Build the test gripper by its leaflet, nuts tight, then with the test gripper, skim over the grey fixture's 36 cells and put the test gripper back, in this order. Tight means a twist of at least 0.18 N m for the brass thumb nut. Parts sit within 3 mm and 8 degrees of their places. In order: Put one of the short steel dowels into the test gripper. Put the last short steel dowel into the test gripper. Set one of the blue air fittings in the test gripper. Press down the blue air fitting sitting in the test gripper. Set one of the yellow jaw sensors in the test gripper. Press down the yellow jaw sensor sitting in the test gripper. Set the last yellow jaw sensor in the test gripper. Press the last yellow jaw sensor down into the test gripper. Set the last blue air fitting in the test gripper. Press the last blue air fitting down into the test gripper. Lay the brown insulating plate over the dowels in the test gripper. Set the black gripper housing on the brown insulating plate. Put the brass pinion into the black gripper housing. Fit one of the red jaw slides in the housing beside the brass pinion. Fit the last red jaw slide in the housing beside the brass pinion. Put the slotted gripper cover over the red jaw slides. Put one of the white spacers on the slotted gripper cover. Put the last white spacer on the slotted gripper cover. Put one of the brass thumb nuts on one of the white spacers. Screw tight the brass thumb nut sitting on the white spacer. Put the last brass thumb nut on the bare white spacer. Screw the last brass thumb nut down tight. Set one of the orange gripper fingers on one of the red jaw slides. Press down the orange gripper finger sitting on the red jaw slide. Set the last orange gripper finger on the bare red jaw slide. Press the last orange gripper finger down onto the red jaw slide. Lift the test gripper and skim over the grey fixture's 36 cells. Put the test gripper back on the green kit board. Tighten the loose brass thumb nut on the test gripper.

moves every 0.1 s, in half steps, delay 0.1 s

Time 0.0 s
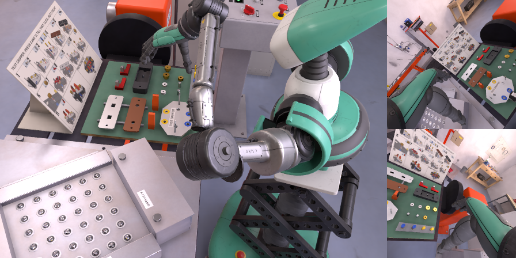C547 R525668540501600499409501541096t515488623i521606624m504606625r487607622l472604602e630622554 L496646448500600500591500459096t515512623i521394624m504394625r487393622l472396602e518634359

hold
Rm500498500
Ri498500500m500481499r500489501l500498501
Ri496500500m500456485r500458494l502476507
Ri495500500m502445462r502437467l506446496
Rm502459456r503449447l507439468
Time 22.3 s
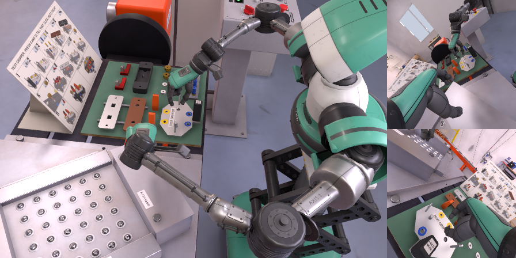C547 R504713486495600495407493463012t514527624i515566626m507543570r490540563l478540556e590667560 L485694410499598520502520402067t515494625i524412626m506412625r490460566l479461559e553659333

R501500603504472496500m500500502r500500502
R501500603504472496500m500500502l500500502
R504502603504472496500m500500502
R504506600504476496500m500500502
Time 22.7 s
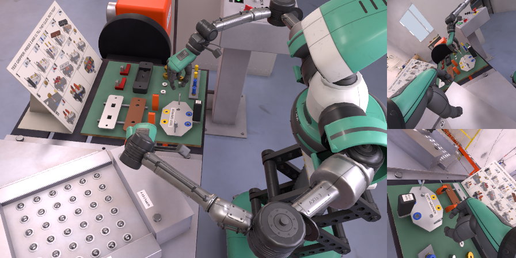C547 R504713508499600497417497444012t515528624i515566626m507543572r490540566l478540558e600663563 L485694410499598520502520402067t515494625i524412626m506412625r490460566l479461559e553659332

R504512592503478497500l501500501
R503528565503482497500m500501502
R501542538504488499500
R501540516
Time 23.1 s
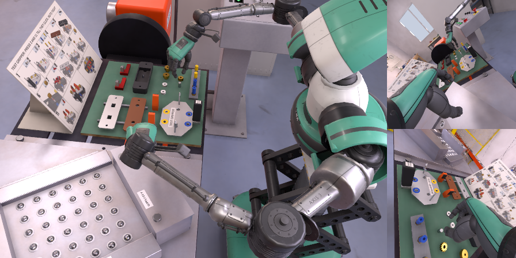C547 R505717525501600499426500433012t515528624i515566626m507543574r490540566l479540559e601663563 L485694410499598520502520402067t515494625i524412626m506412625r490460566l479461559e553659333

R501528504
R501514499
hold
hold
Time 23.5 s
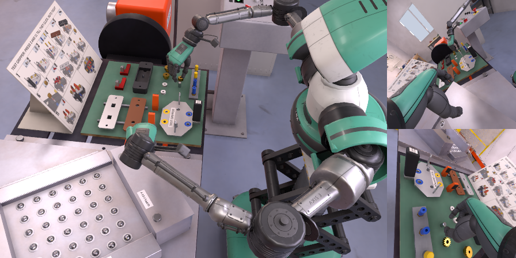C547 R505723526501600500427501432012t515528624i515566626m507544574r490540566l479540559e601663563 L485694410499598520502520402067t515494625i524412626m506412625r490460566l479461559e553659333

hold
hold
R500506500
R500514500
R500522500
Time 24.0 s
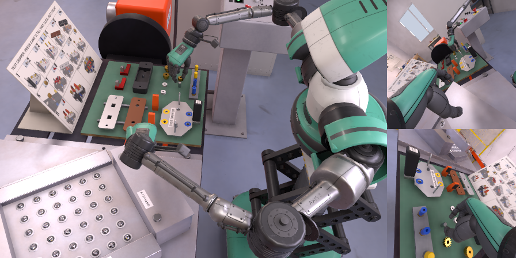C547 R505724526501600500427501432012t515528624i515566626m507544574r490540566l479540559e601664563 L485694410499598520502520402067t515494625i524412626m506412625r490460566l479461559e553659333

R500526500t500503500i500496500
R500522500t500505500i500494500
R500514500i501494500
R500508500t500504500i501494500
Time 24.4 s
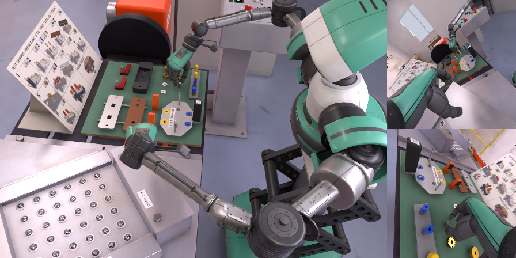C547 R505729526501600500427501432006t515532624i515561626m507544575r490540566l479540559e600665563 L485694410499598520502520402067t515494625i524412626m506412625r490460566l479461559e553659333

Rt500504500i501494500
Rt500504500i501494500
Rt500501500i500497500
Rt501506498i501493497m500500499
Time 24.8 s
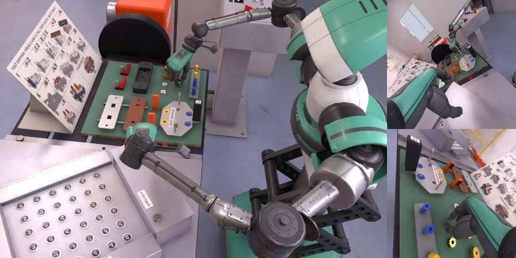C547 R505729526501600500427501432002t515533625i516557627m507544575r490540566l479540559e600665563 L485694410499598520502520402067t515494625i524412626m506412625r490460566l479461559e553659333

Rt501512496i502488495m500500497r500500497l500500498
Rt501515495i502486494
Rm500500497r500500497l501500497
Rt501515495i502486495m500500497r500500497
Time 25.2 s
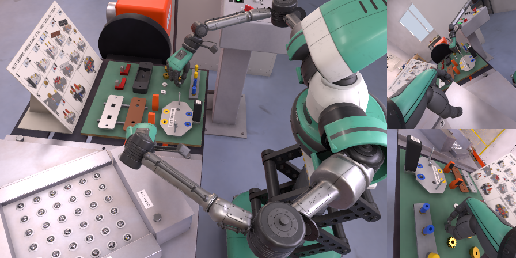C547 R505729526501600500427501432001t515534624i516556625m507544571r490540563l479540557e600665563 L485694410499598520502520402067t515494625i524412626m506412625r490460566l479461559e553659333

Rm500500497l501501498
R500496500m500500497r500500497l500500498
R500486500
R500470500m500500497r500501497l500500498
